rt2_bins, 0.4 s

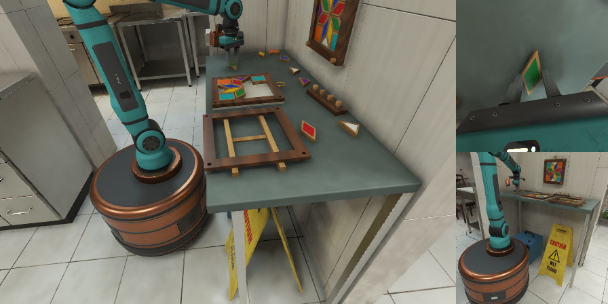R 507 183 887, 0 0 -100, -84 -55 0, 39. Camera 396 -921 1232, 4 78 -63, 99 -10 -6

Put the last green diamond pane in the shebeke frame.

0 132 99 152 128 128 109 187
